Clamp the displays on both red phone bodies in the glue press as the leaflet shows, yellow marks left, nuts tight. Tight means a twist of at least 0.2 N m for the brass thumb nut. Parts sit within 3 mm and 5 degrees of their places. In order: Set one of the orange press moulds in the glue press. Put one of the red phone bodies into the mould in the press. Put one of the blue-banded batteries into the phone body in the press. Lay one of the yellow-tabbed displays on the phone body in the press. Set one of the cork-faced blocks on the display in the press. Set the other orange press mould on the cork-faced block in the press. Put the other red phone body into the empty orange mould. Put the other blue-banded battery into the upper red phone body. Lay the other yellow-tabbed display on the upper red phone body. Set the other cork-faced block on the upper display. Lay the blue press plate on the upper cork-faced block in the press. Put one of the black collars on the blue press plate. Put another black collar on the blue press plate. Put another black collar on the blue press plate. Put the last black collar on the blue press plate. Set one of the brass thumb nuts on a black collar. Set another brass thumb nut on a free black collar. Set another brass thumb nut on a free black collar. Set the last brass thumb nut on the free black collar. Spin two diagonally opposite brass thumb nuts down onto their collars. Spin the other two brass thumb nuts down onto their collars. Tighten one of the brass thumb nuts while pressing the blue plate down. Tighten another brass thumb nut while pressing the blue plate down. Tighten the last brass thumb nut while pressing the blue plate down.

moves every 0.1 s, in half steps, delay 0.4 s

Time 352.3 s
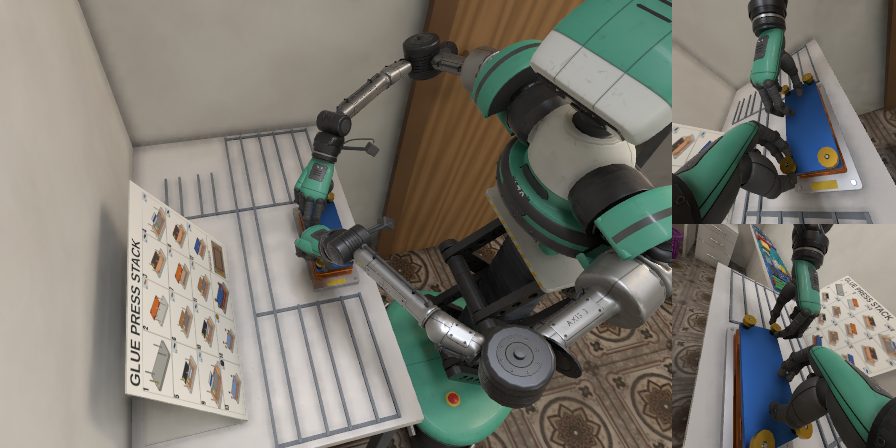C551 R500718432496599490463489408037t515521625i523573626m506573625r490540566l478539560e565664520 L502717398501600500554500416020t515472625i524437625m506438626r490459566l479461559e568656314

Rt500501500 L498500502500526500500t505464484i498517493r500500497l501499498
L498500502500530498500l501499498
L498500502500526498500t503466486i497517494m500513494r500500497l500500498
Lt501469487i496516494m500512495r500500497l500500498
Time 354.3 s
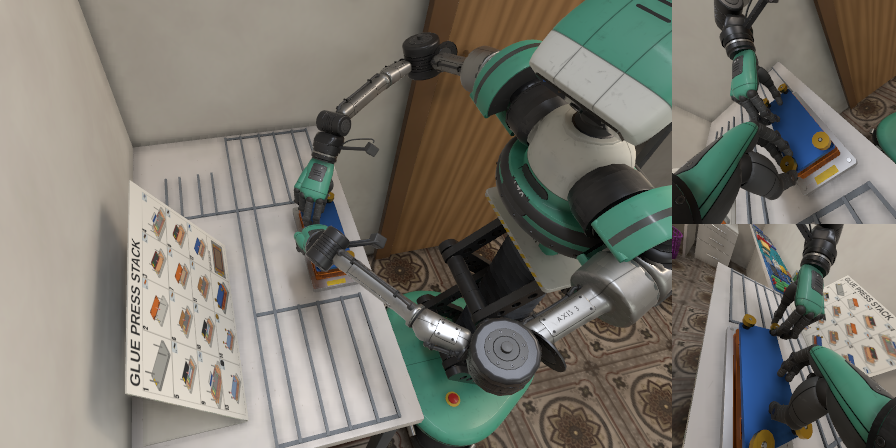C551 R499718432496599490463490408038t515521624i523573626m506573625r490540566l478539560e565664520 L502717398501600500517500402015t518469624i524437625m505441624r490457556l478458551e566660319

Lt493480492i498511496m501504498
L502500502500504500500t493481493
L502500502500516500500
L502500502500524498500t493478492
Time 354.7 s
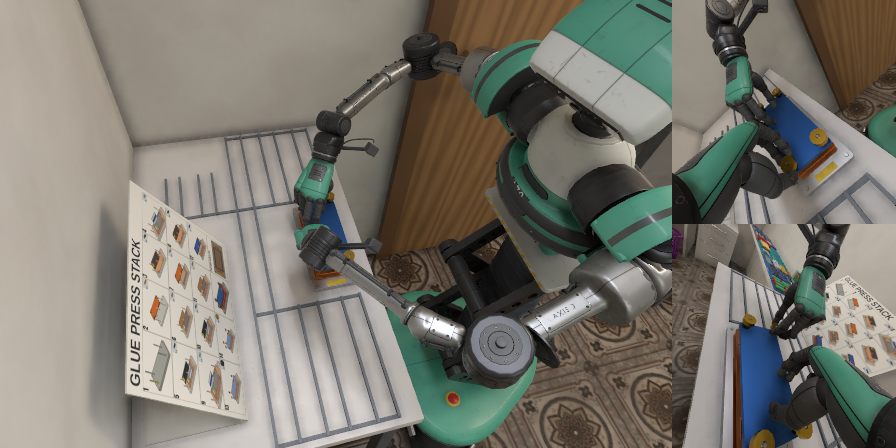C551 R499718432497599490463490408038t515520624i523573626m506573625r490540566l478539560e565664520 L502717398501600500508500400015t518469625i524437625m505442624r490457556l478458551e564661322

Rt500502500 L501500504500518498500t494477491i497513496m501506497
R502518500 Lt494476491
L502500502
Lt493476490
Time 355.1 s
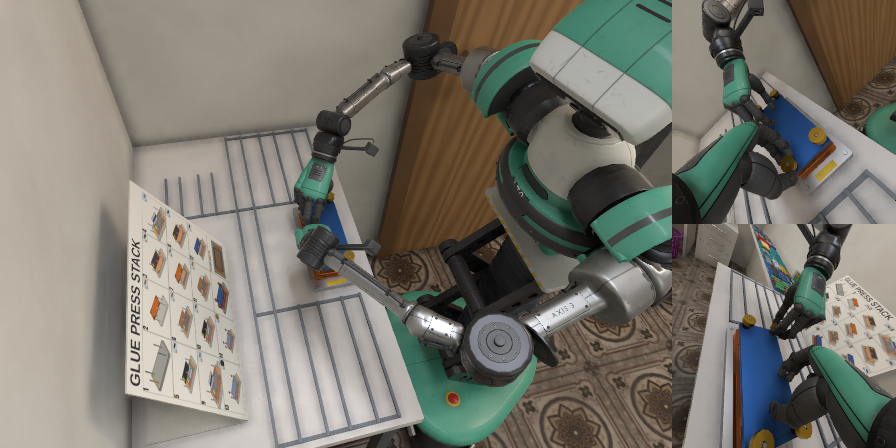C551 R499718432497599490463490408037t516521625i523573626m506573625r490540566l478539560e565664520 L502717398501600500501500400016t517470624i524437625m505441624r490457556l478458551e564661322

R502516498
R502504498t500501500
R502488500
R491464513500500500500 Lt493475490i498514495
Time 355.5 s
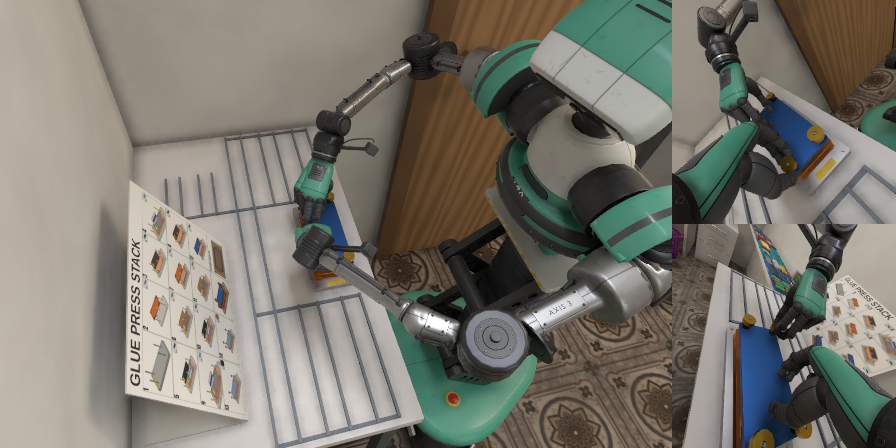C551 R499718432497599490463490408037t516521625i523573626m506573625r490540566l478539560e565664520 L502717398501600500497500400016t517469624i524437625m506441624r490457556l478458551e563661324

R480446529504500499500t500499500 Lt493474489i498515494m500507497
R469460545509502496500
R465488552511502494500 Lt492474489
R471512541509500496500 Lt493473489m501508497
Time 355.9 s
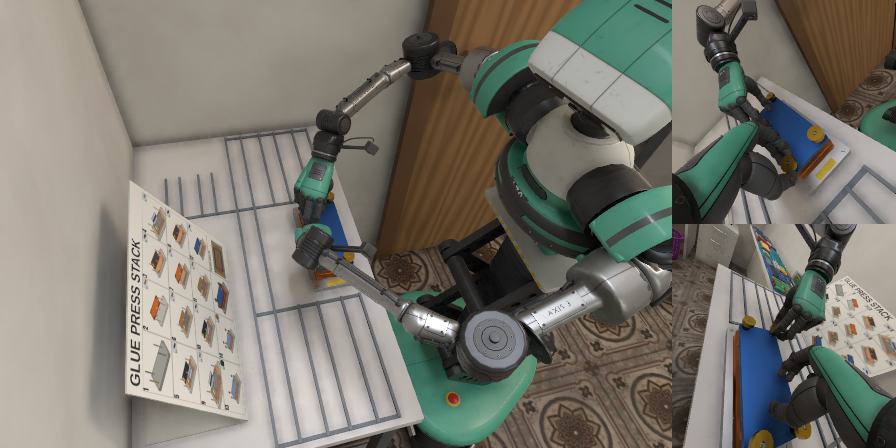C551 R499717432497599490464489407036t515522625i523573626m506573625r490540566l478539560e565664521 L502717398502600500496500400016t517469624i524436625m506441624r490457556l478458551e563661324

R483524525 Lt493472488i497516494
R494528511502500500500
R499526504502500500500 Lt493472489i497515495m500507497
R502518502
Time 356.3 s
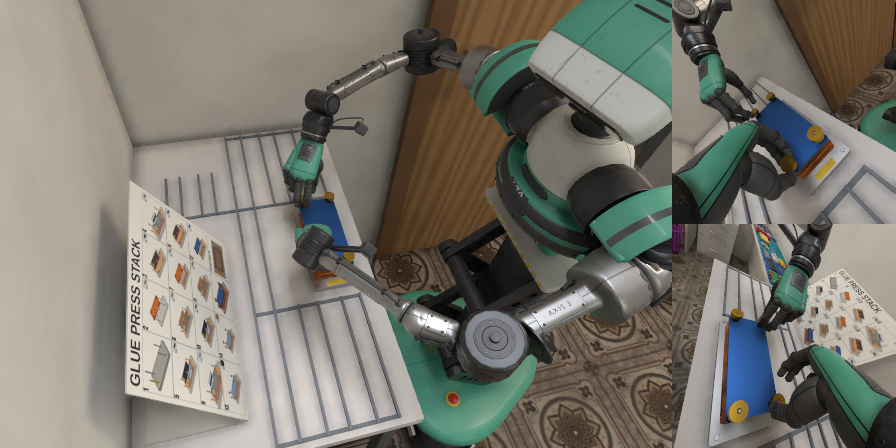C551 R493711442500600496462497407037t515521625i523573626m506573625r490540566l478539560e564661521 L502717398501600500496500400015t517469624i524437625m505441624r490457556l478458551e563661324

Lt505480493
Lt514491498i498509497m500504497
Lt514496500i499506498m500502498
Lt514498501i499505498m500501499
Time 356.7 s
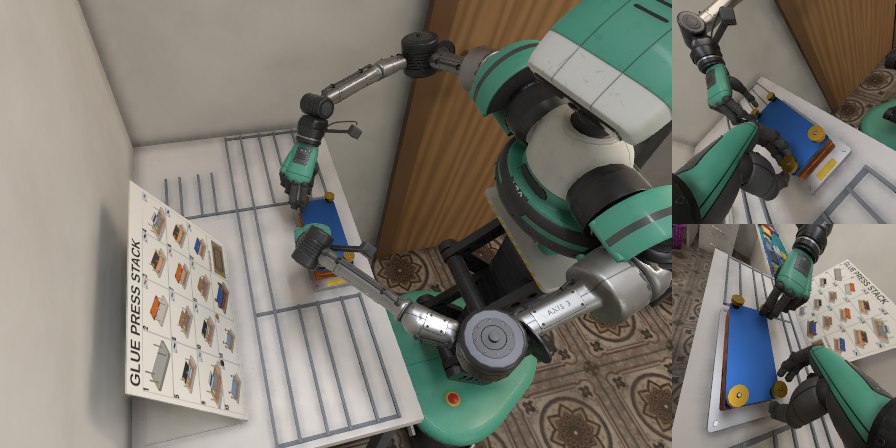C551 R492716444500600498463498407037t515521625i523573626m506573625r490540566l478539560e563663520 L502717399501600501496501400005t503461620i524438625m506443624r490457556l478458551e563661324

Lt513500502i499504499m499500500
R503496496 Lt513502502i499504499m500499500
Lt512500502i499506499m500501500
R505496497 Lt512500502
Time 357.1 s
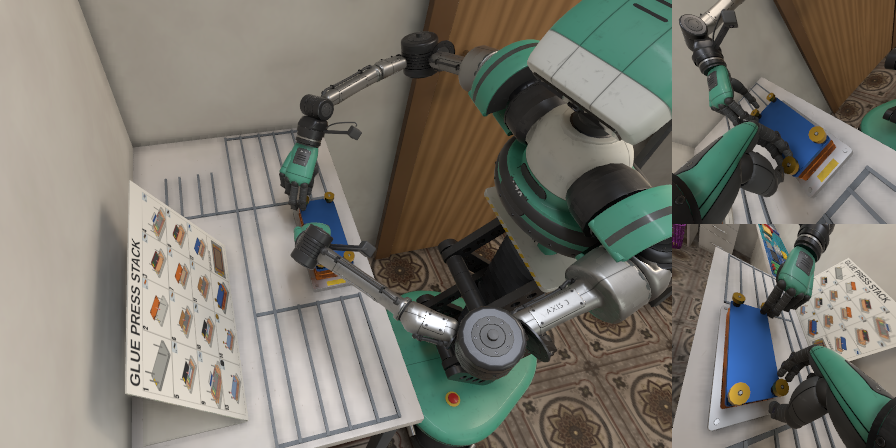C551 R491717444500600498463498407037t515521625i523573626m506573625r490540566l478539560e563663520 L502717399501600501496501400000t502456619i524438625m506444623r490457556l478458551e563661325

hold
Lt512501502i499505499m500501501
Lt512503502i499504499m500500501r500500501l500500501
L502498498500500500500m500499501r500500502
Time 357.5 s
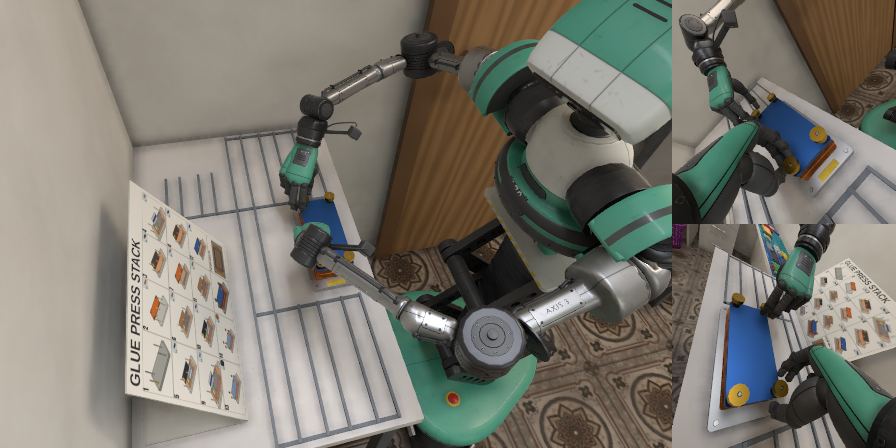C551 R491716444500600498463498407037t515521625i523573626m506573625r490540566l478539560e563663520 L501717399501600501496501400002t504458620i524438625m506444623r490457556l478458551e563661325

Lr500501503l501501502
Lm500501500l501501502
Li500504499m500501500
Lr500500501
Lt509502501i500502499m500498500r500500501l500500501
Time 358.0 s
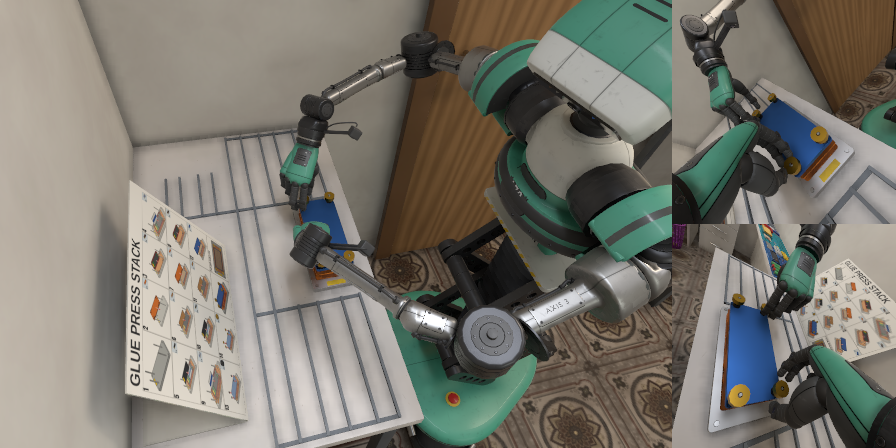C551 R492716444500600498463498407037t515521625i523573626m506573625r490540566l478539560e563663520 L501716400501600501495501400005t506461622i524439625m506444624r490458557l478458552e563661325

Lt509509502i500496500m500491501r500501503l501501502
Lt507515502i500490500m500485501r500501505l501502503
Lt507516502i500489500m500485501r500501505l501502503
Lt508512501r500500504l500501503
Lt504506500
Lt502502500r500500501
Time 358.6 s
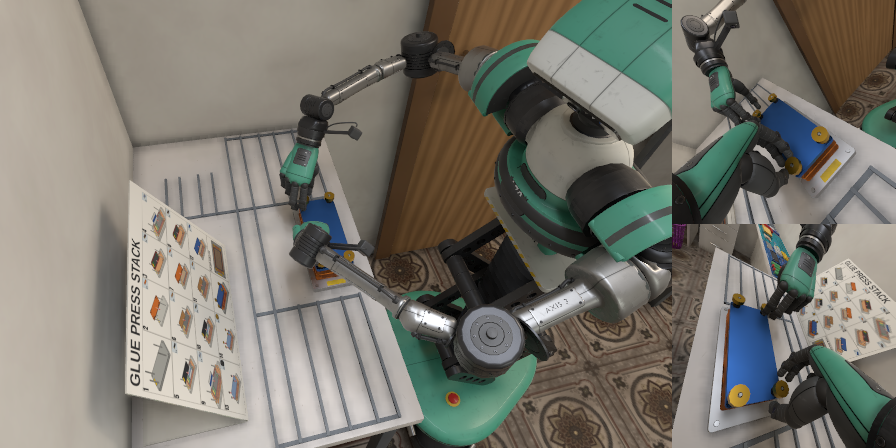C551 R492716444500600498463498407037t515521625i523573626m506573625r490540566l478539560e563663520 L501716400501600501495501400009t507464622i524438625m506442625r490459560l479460554e563661325

Lt500499500l500500501
Lt499499500l500499501
hold
hold
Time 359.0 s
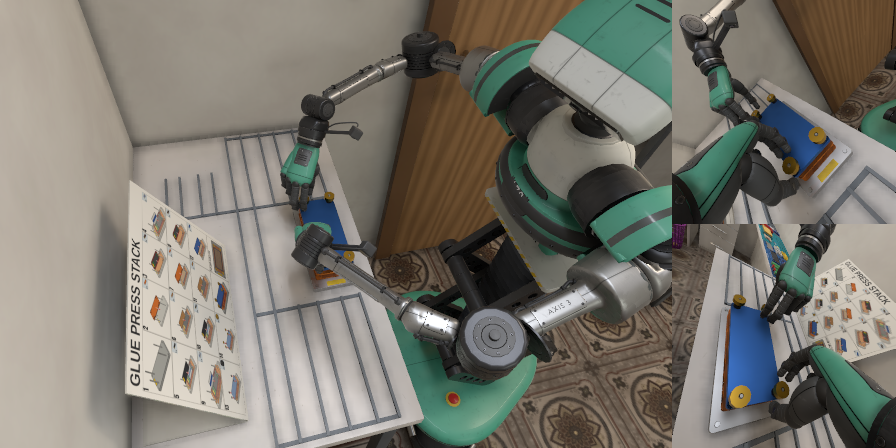C551 R492716444500600498463498407037t515521625i523573626m506573625r490540566l478539560e563663520 L502716399501600501495501400038t516480624i524428625m506427626r490459565l479462558e563661325

hold
L502490500
L506474501498498500500
L507468507500484500500
L507474518504462503500
L507484526507442504500
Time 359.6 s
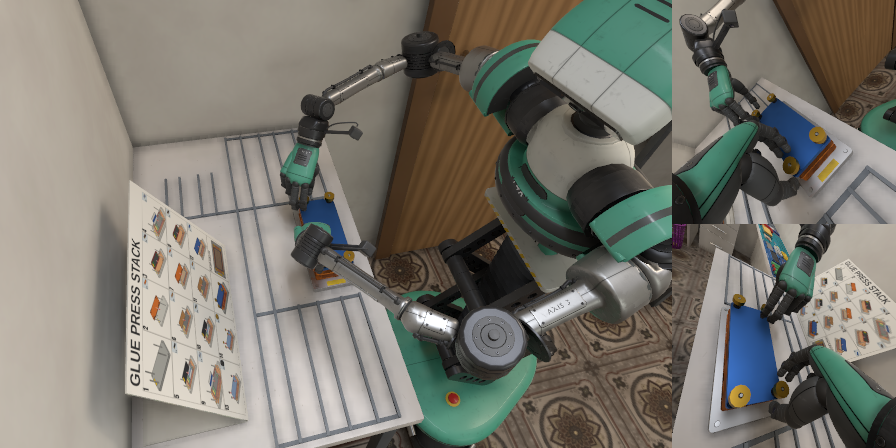C551 R492716444500600498463498407037t515521625i523573626m506573625r490540566l478539560e563663520 L502716399501600501496501400037t515479624i524427625m506427626r490460566l479461559e563661325

L510492531507432504500e516482462
L512498533509430504500e509476473
L511500535509430504500e505484487
L510502531510440502500e500498498
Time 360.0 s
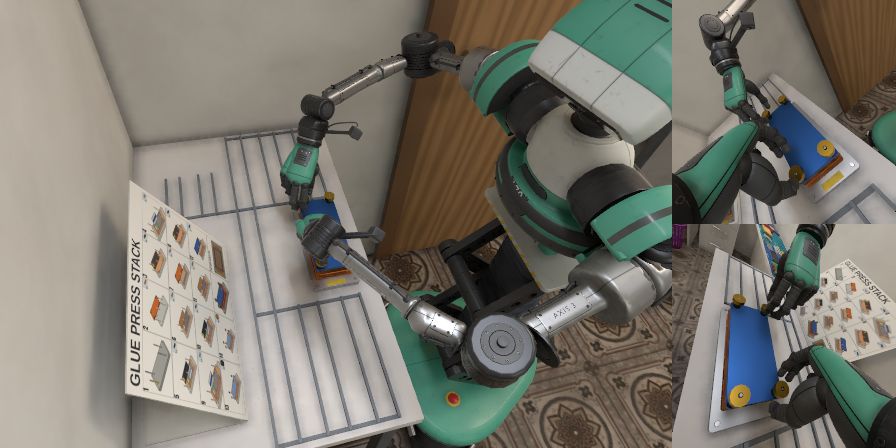C551 R492716444500600498463498407037t515521625i523573626m506573625r490540566l478539560e563663520 L503711402500600501514501401037t515479624i524427625m506427626r490460566l479461559e564659321

L506506520508452502500
L504510513504468503500
L502512511
L502516509500496500500
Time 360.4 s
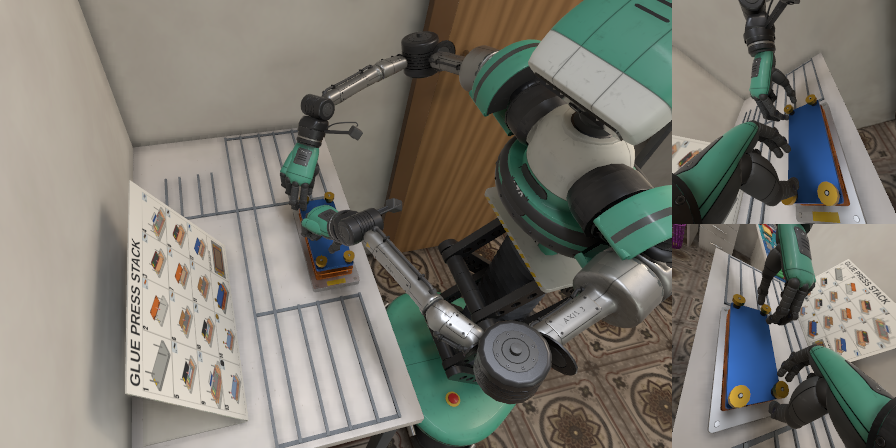C551 R492716444500600498463498407037t515521625i523573626m506573625r490540566l478539560e563663520 L504710408496600505556507417037t515479624i524427625m506427626r490460566l479461559e567655315

L501518504
L500520502
L500520500
L500518498
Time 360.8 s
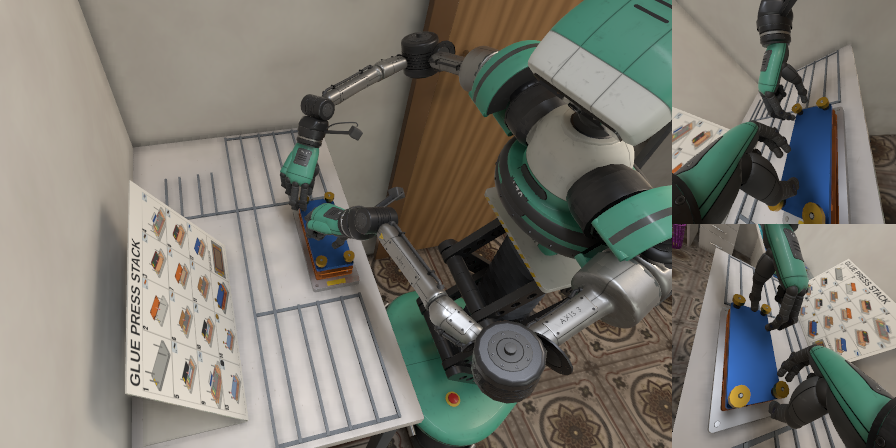C551 R492716444500600498463498407037t515521625i523573626m506573625r490540566l478539560e563663520 L505713411492599507574510434037t515479624i524427625m506427626r490460566l479461559e566658316

L500516498
L500512500
L500508500
hold
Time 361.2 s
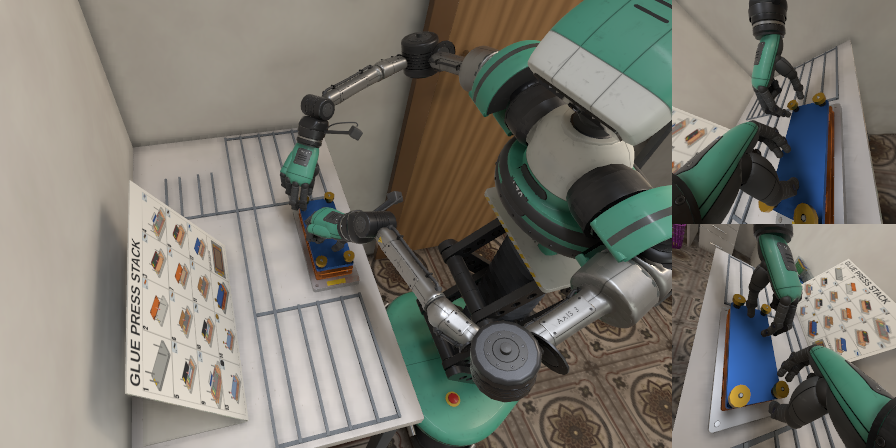C551 R492716444500600498463498407037t515521625i523573626m506573625r490540566l478539560e563663520 L505717412493599507574510434037t515479624i524427625m506427626r490460566l479461559e566660317

hold
L500508500
L500512500
L500514500
